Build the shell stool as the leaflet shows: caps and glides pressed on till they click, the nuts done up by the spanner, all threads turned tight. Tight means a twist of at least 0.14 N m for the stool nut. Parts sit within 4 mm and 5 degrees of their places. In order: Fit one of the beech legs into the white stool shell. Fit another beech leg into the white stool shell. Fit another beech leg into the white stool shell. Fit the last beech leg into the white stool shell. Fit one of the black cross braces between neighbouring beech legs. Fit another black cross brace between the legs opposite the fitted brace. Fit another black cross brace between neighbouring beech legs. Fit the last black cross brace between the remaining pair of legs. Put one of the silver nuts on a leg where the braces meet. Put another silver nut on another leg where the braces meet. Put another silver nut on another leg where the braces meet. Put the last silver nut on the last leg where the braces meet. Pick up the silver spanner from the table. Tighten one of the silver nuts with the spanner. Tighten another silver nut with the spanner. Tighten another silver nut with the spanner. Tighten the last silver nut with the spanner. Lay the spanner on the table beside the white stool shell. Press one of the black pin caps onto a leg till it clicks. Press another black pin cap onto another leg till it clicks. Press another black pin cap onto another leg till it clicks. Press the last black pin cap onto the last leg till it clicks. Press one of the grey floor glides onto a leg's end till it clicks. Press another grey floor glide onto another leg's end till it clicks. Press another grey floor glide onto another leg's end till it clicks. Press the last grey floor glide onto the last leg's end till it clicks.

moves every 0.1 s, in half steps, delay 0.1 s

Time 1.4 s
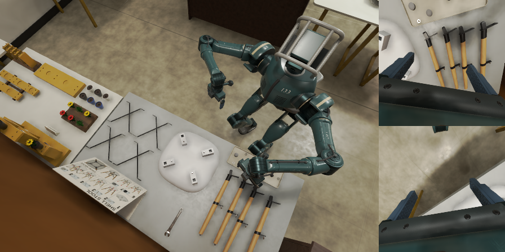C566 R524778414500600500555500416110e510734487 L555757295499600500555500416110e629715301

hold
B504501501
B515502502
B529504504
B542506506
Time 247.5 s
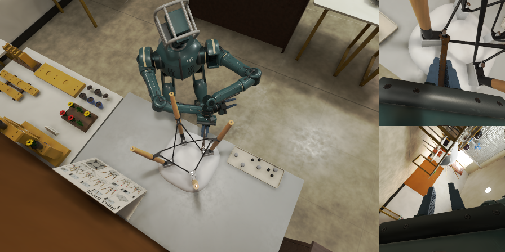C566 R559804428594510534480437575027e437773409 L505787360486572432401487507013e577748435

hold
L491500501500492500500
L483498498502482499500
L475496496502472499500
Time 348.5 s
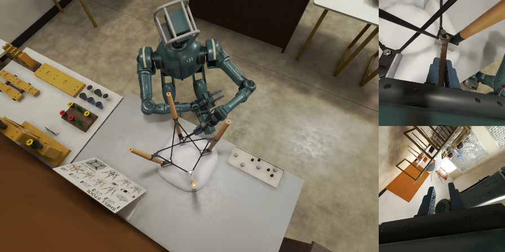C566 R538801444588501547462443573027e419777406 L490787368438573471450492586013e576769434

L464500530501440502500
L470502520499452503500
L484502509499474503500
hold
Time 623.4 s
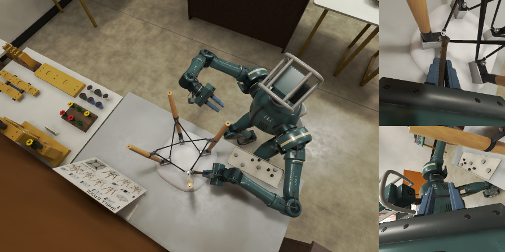C566 R526727372577539449443578474028e508738463 L503787305431571515512491599013e602770261

L499500503
hold
hold
L501502509500492500500
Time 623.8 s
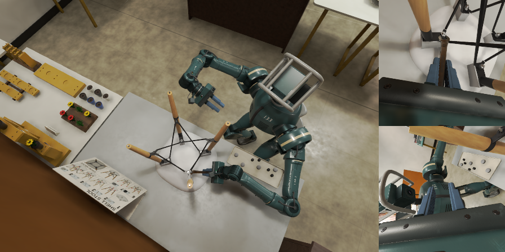C566 R526727372577539450443578474028e508738463 L502787306431571515511490599013e602770261

L499500519500482500500e481494504
L499500526499474498500e467494510
L497500527501470497500e457496513
L494502526502470499500
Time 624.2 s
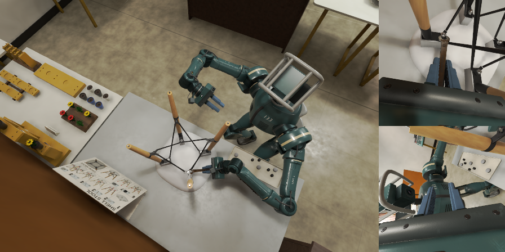C566 R526727372577539449443578474028e508737463 L502787310429571501491490599013e595769263

L493502520502474499500
L491500512502482499500
L490500503502492499500
L494500494503504501500
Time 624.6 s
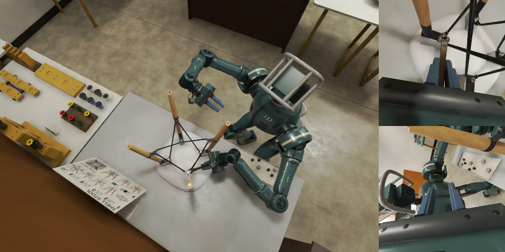C566 R526727372577539449443578474028e508738463 L500788313430571490476490596013e588769266

L499500487501516502500
L502498476500532500500
L500496468499544498500
L498498464498548501500
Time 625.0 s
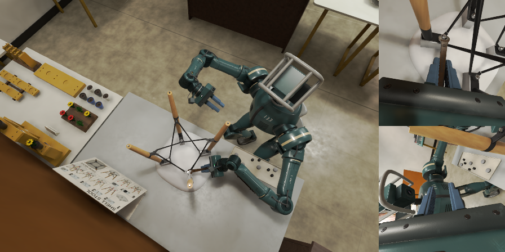C566 R526727372577539449443578474028e508738463 L500787308431572507499489599013e597769263

L496498465498548501500
L495500464498550501500
L491500464497552502500
L487500466497552502500
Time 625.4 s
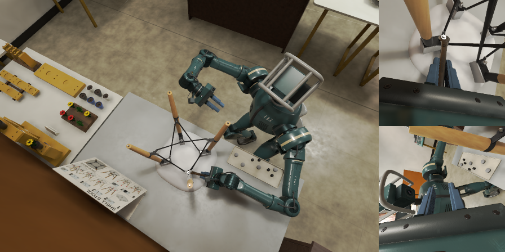C566 R526727372577539449443578474028e508738463 L499787300439571534538489592013e601771262

L484500468497550502500
L480502470497550502500
L478500474496548500500
L489502481498532501500
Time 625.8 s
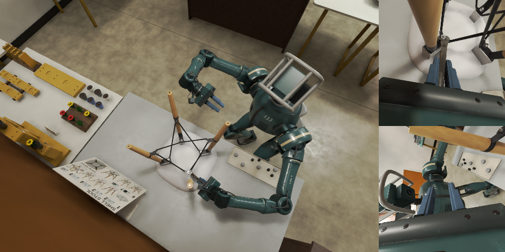C566 R526727372577539449443578474028e508738463 L495787294457572554571490570013e590771266

L505502488
L522500501498482501500
L530496520497458499500
L531498533500442500500
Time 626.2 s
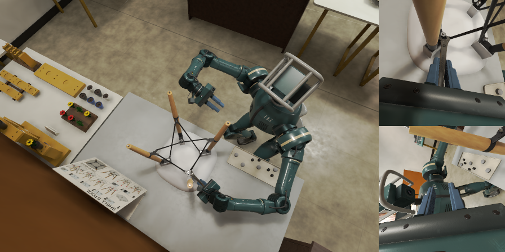C566 R526727372577539449443578474028e508738463 L498787294451572548563491577013e596771263

L526498541500436500500
L517498546500436500500
L509502548501440502500
L504504535503454501500
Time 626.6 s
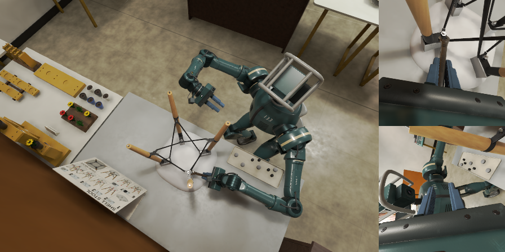C566 R526727372577539449443578474028e508738463 L503787304433571521521491597013e604769261

L500502516503478501500
hold
hold
hold
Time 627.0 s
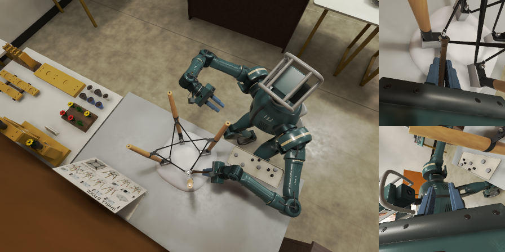C566 R526727372577539450443578474028e508738463 L503788306431571515511490599013e602769261

L500498512502490499500
L499498522501478497500
L499500526499472498500e464492509
L497502527499468498500
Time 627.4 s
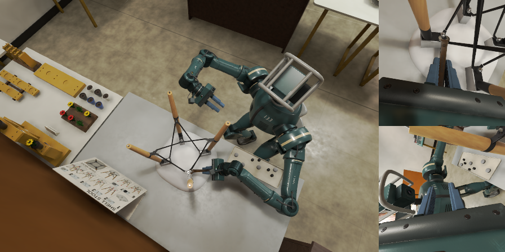C566 R526727372577539449443578474028e508738463 L502787309429571505496490599013e598769262

L495502524502470499500
L492500518502476499500
L492500509502486499500
L492500502502494499500
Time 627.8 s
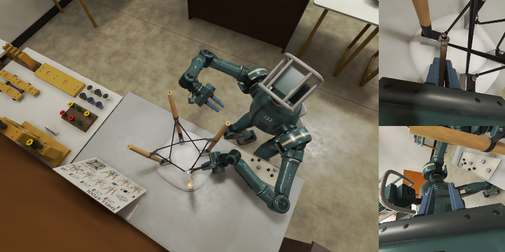C566 R526727372577539449443578474028e508738463 L501788313430571491477490597013e589768266

L495500491503508501500
L497498483500520500500
L501500474500536500500
L501498465500546500500
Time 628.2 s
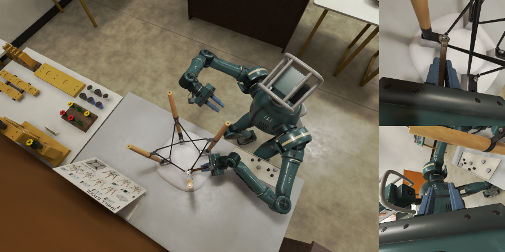C566 R526727372577539449443578474028e508738463 L500788310430571502492489599013e595769263

L500498463500550500500
L496498465498550501500
L492498466497552502500
L489498465497552502500
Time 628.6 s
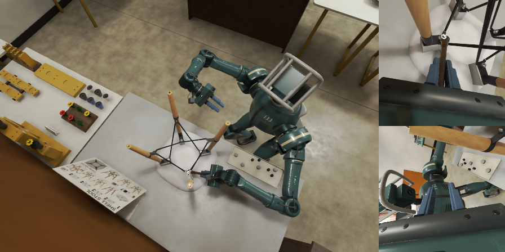C566 R526727372577539449443578474028e508738463 L499787302437572530532488594013e601769261

L486498467497552502500
L482502469497550502500
L479504471498550501500
L482502476498544501500
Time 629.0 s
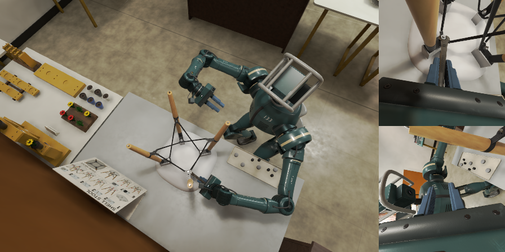C566 R526727372577539449443578474028e508738463 L496787295454571552566489574013e592771264

L495502482497526502500
L511502491497502502500
L525498507497474499500
L530498524500452500500e575494473
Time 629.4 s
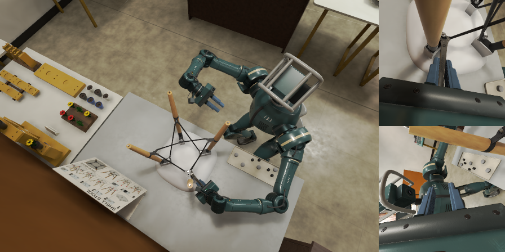C566 R526727372577539449443578474028e508738463 L497787293455572552568491572013e593771264

L530498536500440500500e572486477
L525498543500436500500
L515500547500436500500
L507502544503440501500
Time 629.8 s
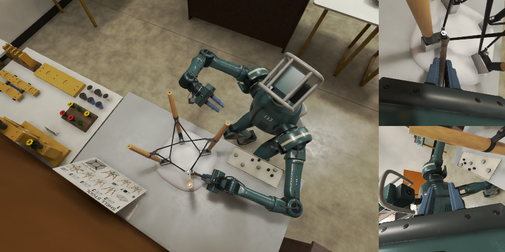C566 R526727372577539450443578474028e508737463 L502787302435572526528491596013e604768261

L502502531503460501500
hold
L499500503
L500500500502502499500
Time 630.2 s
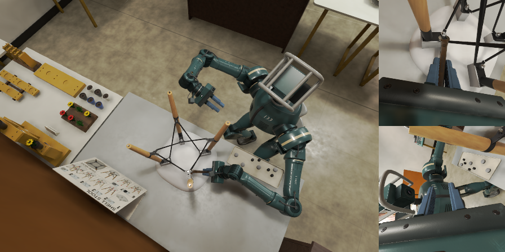C566 R526727372577539449443578474028e508737463 L503787306431571515511490599013e602767261

hold
hold
L500500507500494500500
L500500516500484500500
